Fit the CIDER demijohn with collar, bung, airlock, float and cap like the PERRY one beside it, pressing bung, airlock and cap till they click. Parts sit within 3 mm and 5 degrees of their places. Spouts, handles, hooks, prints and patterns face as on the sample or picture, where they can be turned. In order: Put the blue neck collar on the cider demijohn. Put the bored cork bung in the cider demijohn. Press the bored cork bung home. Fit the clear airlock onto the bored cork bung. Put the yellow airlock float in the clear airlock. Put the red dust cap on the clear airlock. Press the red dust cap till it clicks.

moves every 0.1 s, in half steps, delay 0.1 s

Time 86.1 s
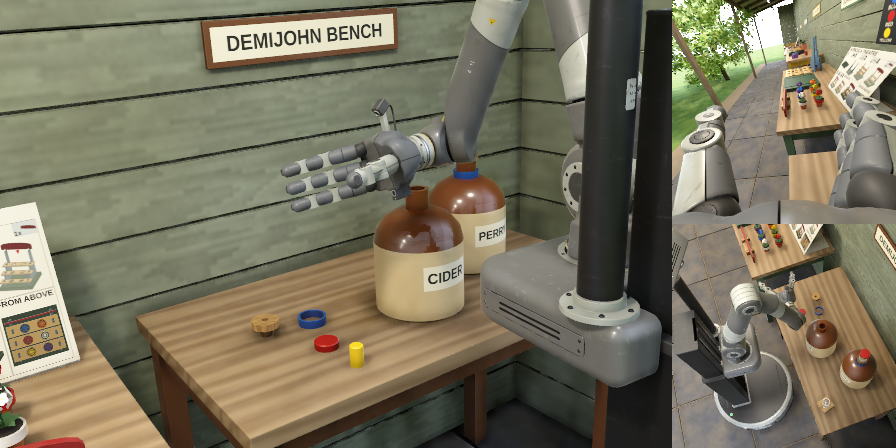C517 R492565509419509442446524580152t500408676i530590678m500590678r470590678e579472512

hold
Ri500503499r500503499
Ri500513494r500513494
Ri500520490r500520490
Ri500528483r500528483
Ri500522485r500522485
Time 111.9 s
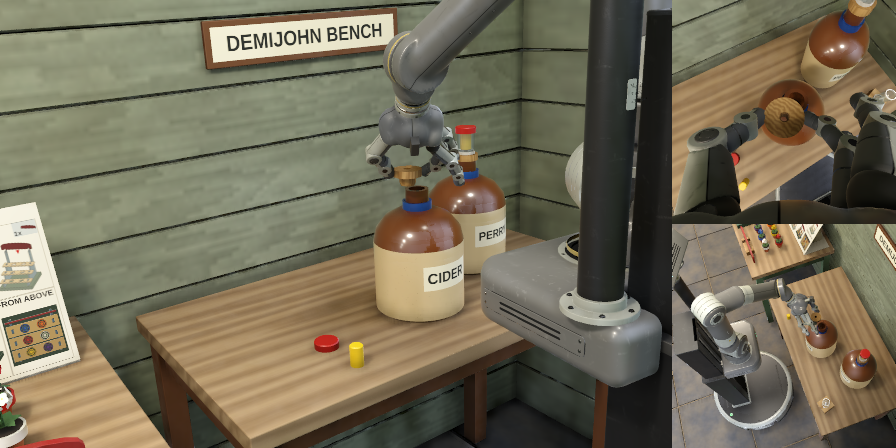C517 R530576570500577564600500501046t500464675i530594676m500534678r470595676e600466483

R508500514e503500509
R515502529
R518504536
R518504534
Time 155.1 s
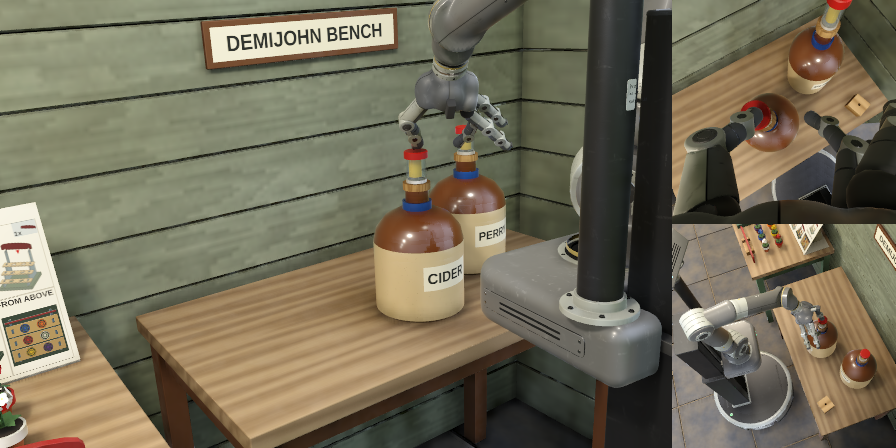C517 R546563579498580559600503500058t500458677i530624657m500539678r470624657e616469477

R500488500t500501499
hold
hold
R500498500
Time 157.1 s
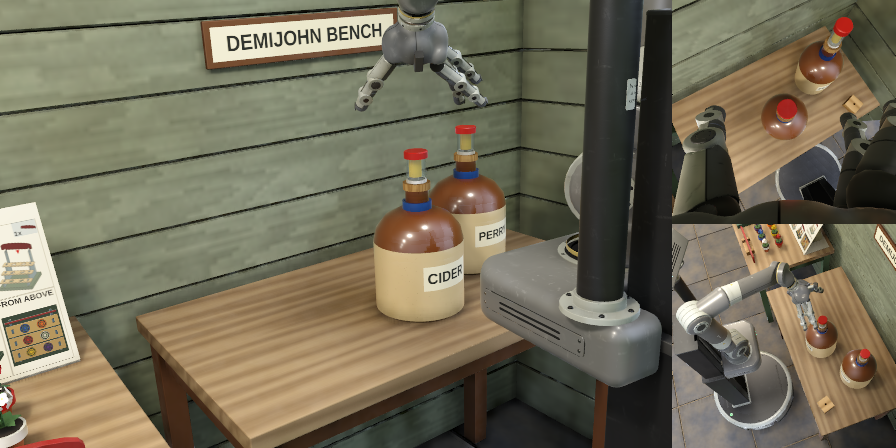C517 R533542572500581559600500501152t500407676i530624657m500591678r470624657e610468472

hold
hold
hold
hold
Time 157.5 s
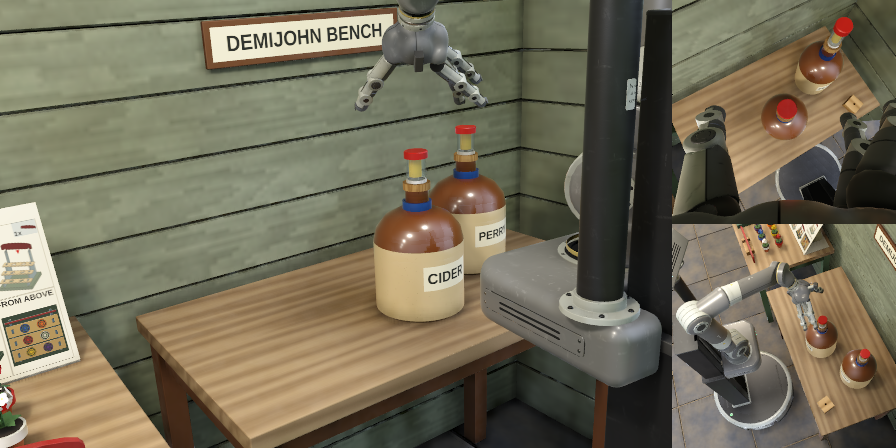C517 R533542572499581559600500501152t500407676i530624657m500591678r470624657e610468472

done
